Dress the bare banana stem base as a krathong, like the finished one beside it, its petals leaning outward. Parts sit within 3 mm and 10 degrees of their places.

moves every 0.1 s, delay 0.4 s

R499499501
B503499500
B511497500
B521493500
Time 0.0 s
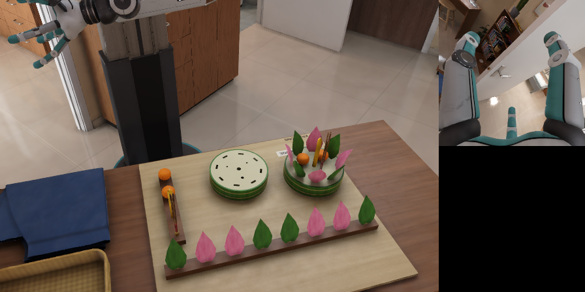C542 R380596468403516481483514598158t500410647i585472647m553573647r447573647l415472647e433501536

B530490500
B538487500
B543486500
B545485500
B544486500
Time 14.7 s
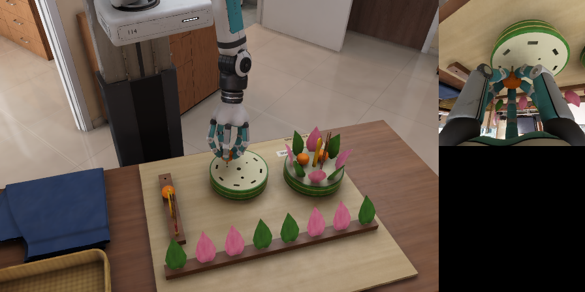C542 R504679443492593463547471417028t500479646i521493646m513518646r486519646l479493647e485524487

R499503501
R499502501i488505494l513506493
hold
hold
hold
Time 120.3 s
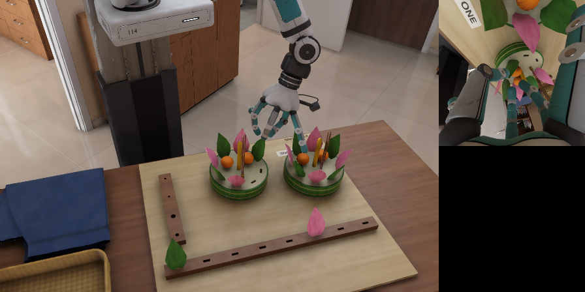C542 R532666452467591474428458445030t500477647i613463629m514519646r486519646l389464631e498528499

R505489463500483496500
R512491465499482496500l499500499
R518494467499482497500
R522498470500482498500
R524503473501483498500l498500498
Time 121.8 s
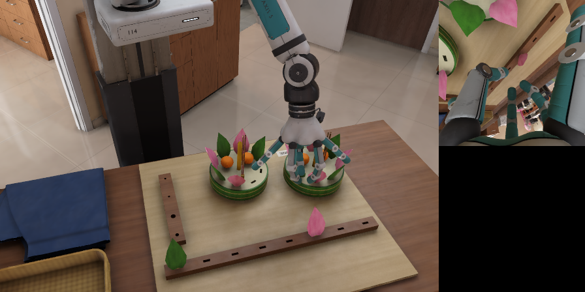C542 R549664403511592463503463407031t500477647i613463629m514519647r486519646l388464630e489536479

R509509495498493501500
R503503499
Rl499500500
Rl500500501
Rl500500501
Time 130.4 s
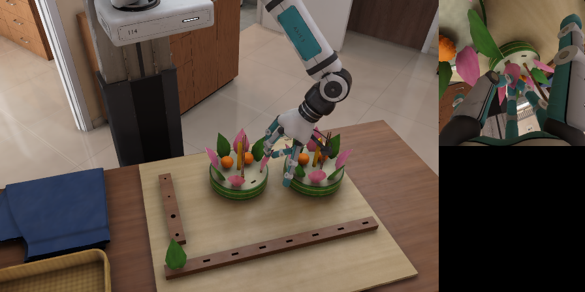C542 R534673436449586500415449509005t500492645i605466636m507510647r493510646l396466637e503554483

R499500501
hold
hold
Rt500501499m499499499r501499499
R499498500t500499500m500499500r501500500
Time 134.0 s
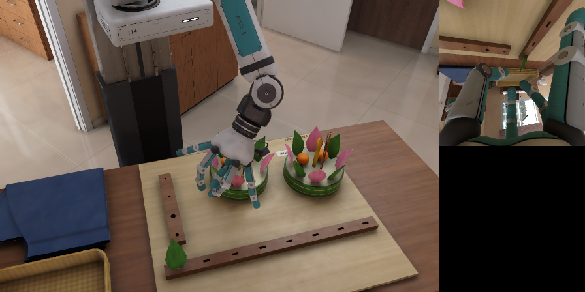C542 R489663391453579461482448416031t500477647i610464632m514519647r486519647l387463629e479537471

R475513479504483504500
R478511482503485503500
R483508485502489502500
R490505491501494501500
R495502497500497500500
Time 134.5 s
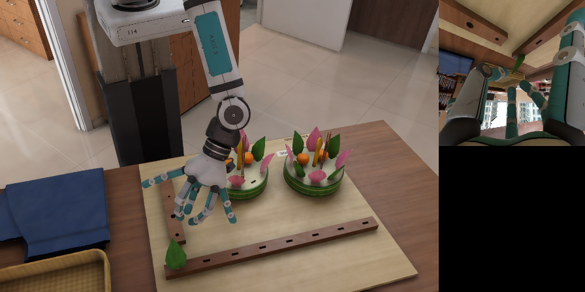C542 R478670379461580454511455412031t500477647i610464632m514519647r486519647l387463629e471541463

R498499500
hold
hold
hold
R500506497500501501500t500504500i503499497m498497500r502497500
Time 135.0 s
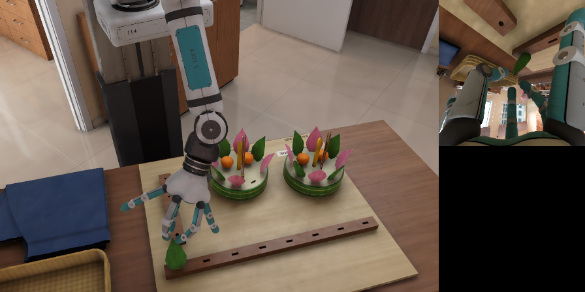C542 R472674373466580451525458413031t500477647i610464632m514519647r486519647l387463629e468543461

R501514495500502501500t500505500m497496500r503496500
R501516495500502500500t500505500m497496500
R500512495t500505500m497495500r503496500
R500508496t500505500m497495500r503496500
R500504498t500502499i502499498m499498499r501499499
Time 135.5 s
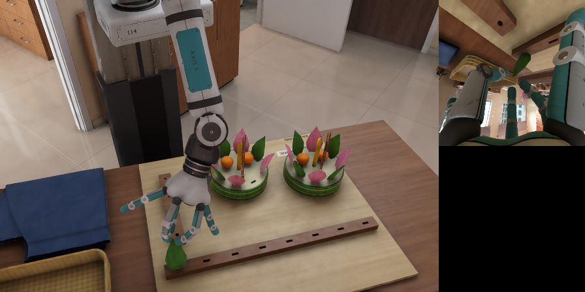C542 R472678372464580452524458412024t500480647i610464632m512517647r488517647l387463629e469546459

R499502500t500505497i501500499m497496497r503496497l502501502
Rt500501500i502499498m499499500r500499500l499500500
Rt500503499m498497499r502497499l501500501
Rt500505498i499500500m497496498r503496498l505502504
Rt500504500i497501502m498498500r502498500
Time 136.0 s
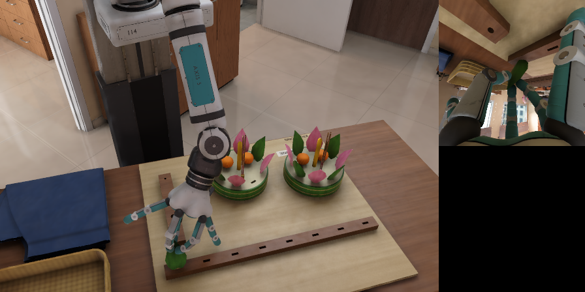C542 R473682370464580452523458412013t500486645i610464632m508511645r491512645l388464630e469551458

Rt500504500m498498500r502498500
Rt500504500m498498500r502498500
Rt500505499m498498500r502498500
hold
Rt500505499
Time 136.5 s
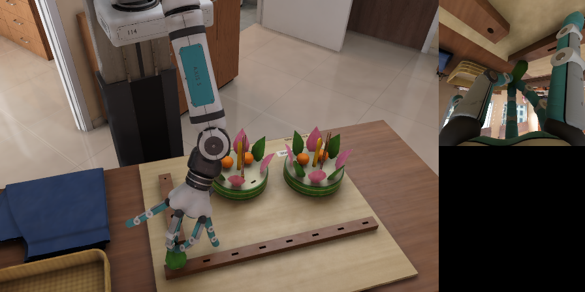C542 R473682370464580452524458412007t500490645i605466636m507510646r492510646l396466637e469551458

Rm498496499
Rt500505499m498496498
hold
hold
hold
R499493500
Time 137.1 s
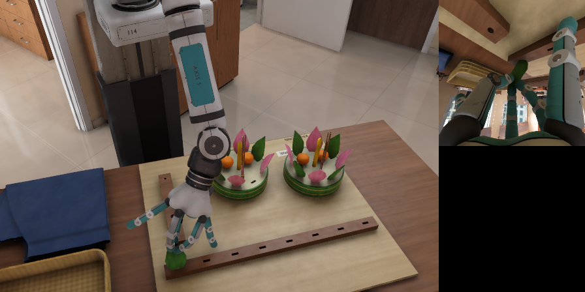C542 R473682370464580452524458412006t500492647i603467638m507510648r493510647l397467638e469551458

R499485500
R499477501
R498474501
R499482501
R499494501
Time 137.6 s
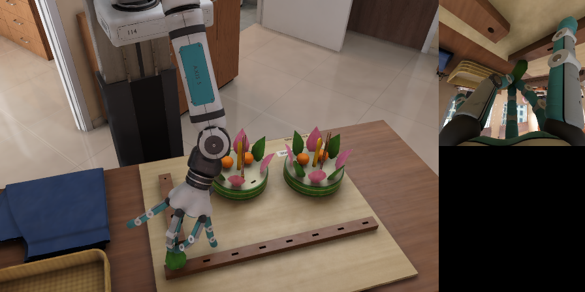C542 R473680370464580452524458413006t500493647i603467638m507510647r493511647l397467638e469549458

R499499500
hold
R500498501
R503496505500504499500
R506493508500509499500
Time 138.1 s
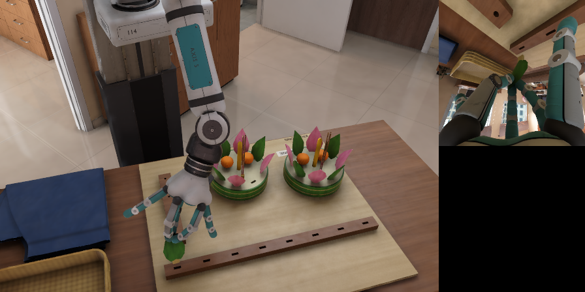C542 R473672370464580452524458412005t500493647i603467638m507510647r493511647l397467638e468544460

R510490511500513498500
R514489515500516497500
R514488516500518497500
R514487516500519497500
R514487516501519497500
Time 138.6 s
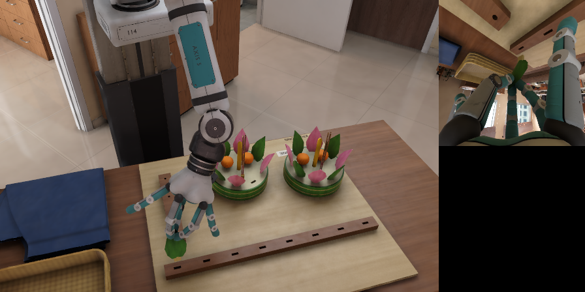C542 R476669373460581456512457410005t500493647i603467638m507510647r493511647l397467638e470543462

R515487516501518497500
R514488516500518496500
R514488515500518496500
R514488515501518497500
R513488515501518497500
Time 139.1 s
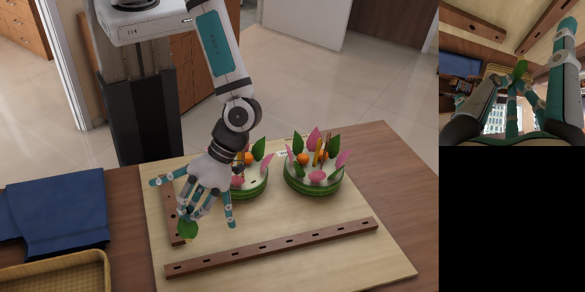C542 R484663382452583472478458412005t500493647i603467638m507510647r493511647l397467638e475542465

R514488515500518497500
R514488515500519496500
R513490515500519496500
R513490514500518496500
R514490514500518496500
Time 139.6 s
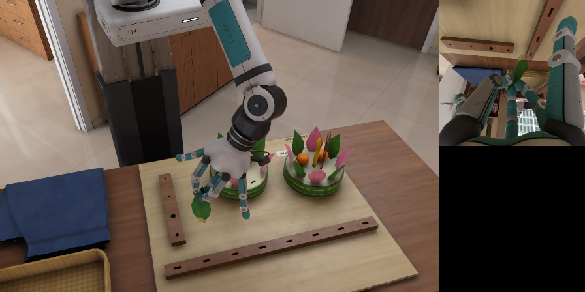C542 R492656391451586489447461425005t500493647i603467638m507510647r493511647l397467638e478542467

R514490514500518496500
R513492515501518496500
R513493515500518496500
R514494514500518496500
R513494514500518496500
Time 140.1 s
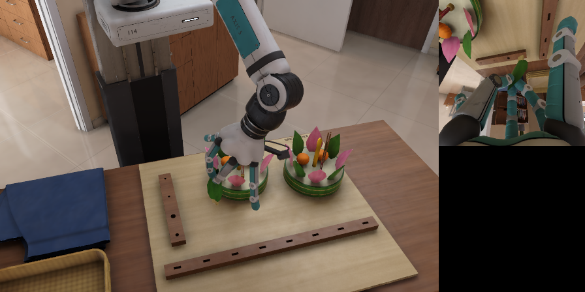C542 R500652399456590504424465446005t500493647i603467638m507510647r493511647l397467638e479541468

R513496513500518497500
R512498513501518497500
R512500512501519497500
R512500511501519497500
R511501511502518497500
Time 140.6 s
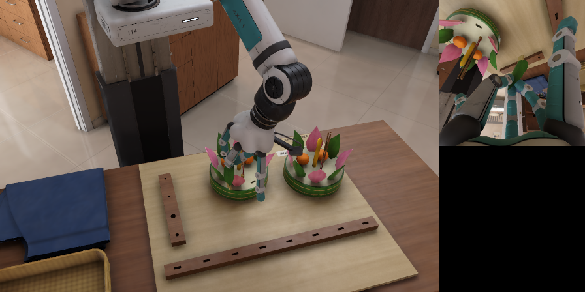C542 R509649407466592518408471476005t500493647i603467638m507510647r493511647l397467638e480540469

R511503511502518497500
R510505510502518498500
R510506509503518499500
R509507508504518499500
R507508507504518499500
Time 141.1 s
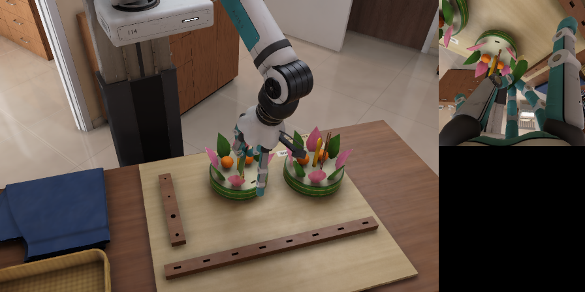C542 R517650414480593531404476512005t500493647i603467638m507510647r493511647l397467638e479541468

R505509506504518499500
R505509505504518500500
R503511504505518500500
R502512503506518500500
R501513502506518500500
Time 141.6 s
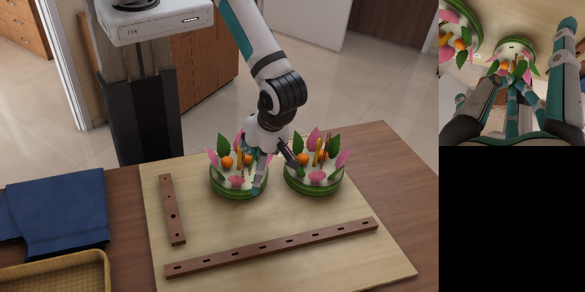C542 R522654418493591541412475540005t500493647i603467638m507510647r493511647l397467638e479544466

R499514502506517501500
R498514501506517501500
R497513500506517501500
R496512499505514500500
R496510500503511500500
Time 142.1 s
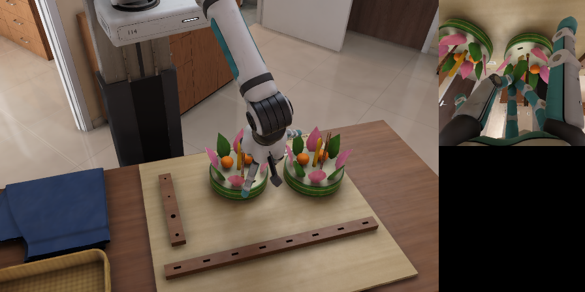C542 R525661420507586550430469564005t500493647i603467638m507510647r493511647l397467638e477551462

R497505500502507500500
R498501501
R499500501
hold
hold
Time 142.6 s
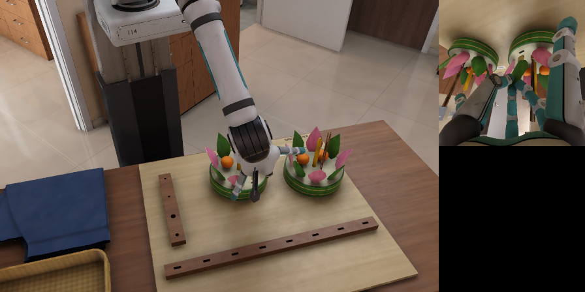C542 R524668420520582554450461577005t500493647i603467638m507510647r493511647l397467638e474555458

hold
R499503501499501501500
R499508502
R499508503
R500506503
R499504502
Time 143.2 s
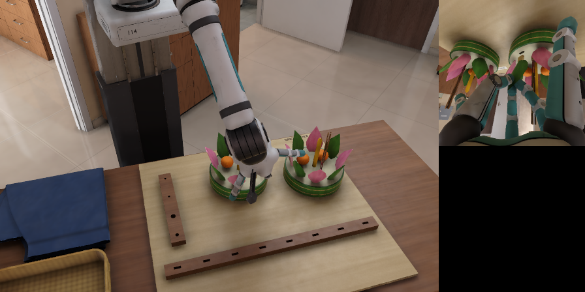C542 R525669420520582554451461578005t500493647i603467638m507510647r493511647l397467638e474556458

R498504502
R498505501
R498506501
R498505501
R498503501
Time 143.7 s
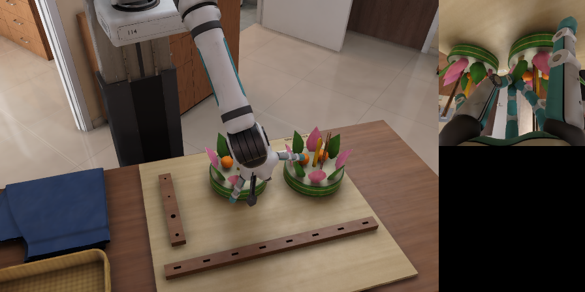C542 R525672421520582553451461578005t500493647i603467638m507510647r493511647l397467638e475558458

R499501500
hold
hold
hold
Rt500500499i501500500m499498499r501499499l499500500
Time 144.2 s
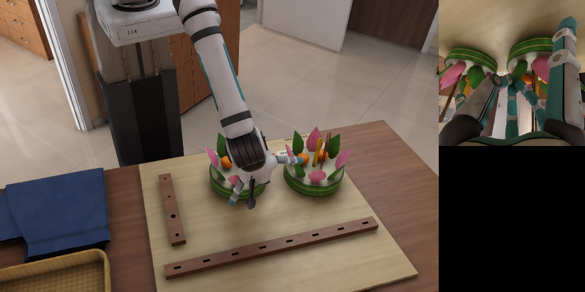C542 R524675421520582553451461578005t500493647i603467638m507510647r493511647l397467638e475559458

R498498501t500499500m500499500r500499500
Rm500501500r500501500
Rm501501500r499501500
Rt500499500i499500501m501501500r499502500l501500501
Ri498500502m501501500l502500502
R500496500t500495500i499500501m503504500r497504500l501500501
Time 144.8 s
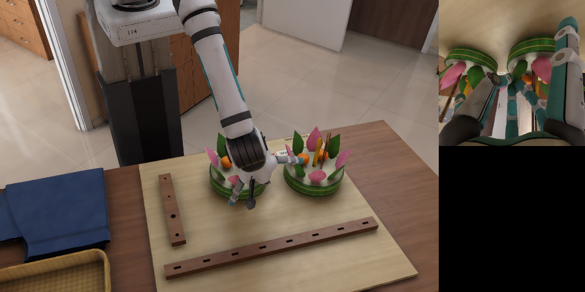C542 R524675421520582553451461578007t500491647i603467638m507511648r492511647l397467638e475559458

R501492498t500490499i505498496m504506499r495506499l495498496
R502485496t500488499i508498494m506508499r494508499l492497494
R503478494499500500500t500487500i506498495m507509500r493509500l494498495
R500468492498499499500t500488500i504499496m507509500r493510500l496498496
R495460492497499497500t500489500i504499497m507510500r493510500l496499496
R484457497495500496500t500492500m505507500r495507500
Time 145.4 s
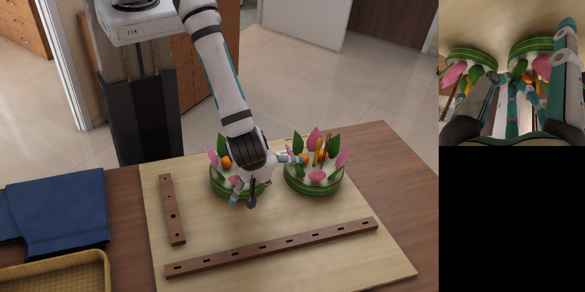C542 R525672420520582553451461578022t500483647i606465635m511516647r488517646l394466635e475558458

R474459504493501497500m503503500r497503500l494498494
R470464515493502498500i504499496r499500500l493498494
R470470525494502499500r501499500
R472480533494502500500i504499496l496499496
R473488539494503501500i502499498
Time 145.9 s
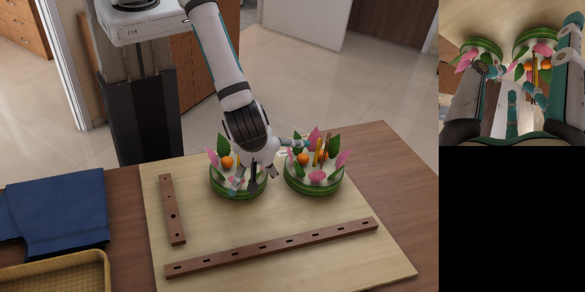C542 R520652417524585546450470581051t500468647i609465633m519527647r480528646l392465634e469539463

R475494543494503501500l498499498
R477496545494503500500
R479498545494503500500i504499496
R481500543494503500500l499500499
R484500538495502500500
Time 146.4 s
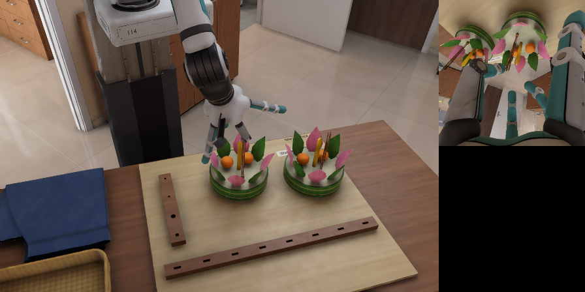C542 R507643433527590535454480586050t500467647i608465633m520527647r481527646l390464632e459514480

R487500530496502500500i502499498
R492500518i504498496
hold
R499499501i503499498
Ri503499498
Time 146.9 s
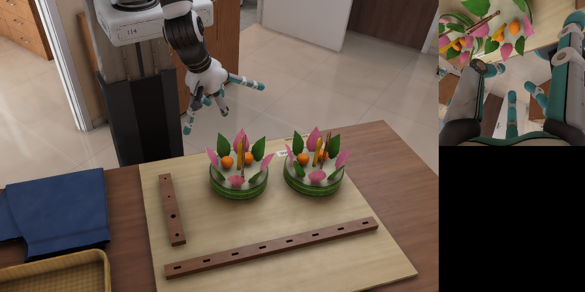C542 R497642455529593523459490590050t500467647i608465633m520527647r481527646l388464630e452502496

Ri504499496
Ri503499497
hold
Ri503499497
hold
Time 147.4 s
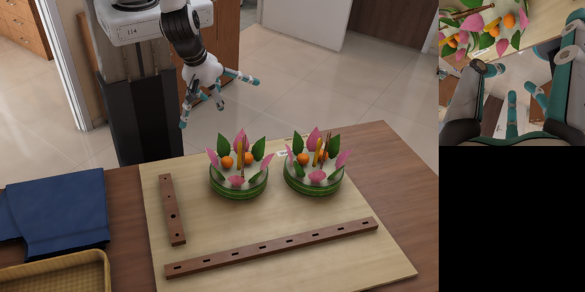C542 R495643457529593522459491591050t500467647i611464631m520527647r481527646l388464630e452501497

hold
hold
hold
hold
hold
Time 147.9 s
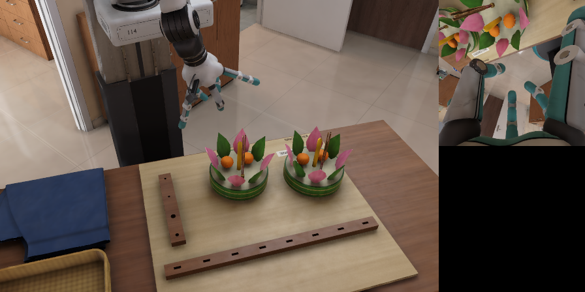C542 R495643457529593522459491591050t500467647i612464630m520527647r481527646l388464630e452501497

hold
hold
hold
hold
hold
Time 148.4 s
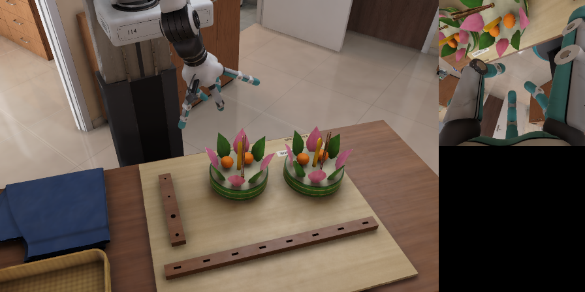C542 R495643457529593522459491591050t500467647i612464630m520527647r481527646l388464630e452501497

done
